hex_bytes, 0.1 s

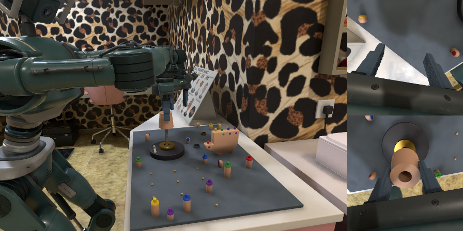R -35 232 780, 0 100 0, 16 0 -99, 45. L 14 247 980, 0 100 0, -78 0 -63, 69. Base. Camera 386, -1 29 96, 100 3 0

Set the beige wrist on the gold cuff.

7FE80080D800800800AE7800800800800800800609800800800
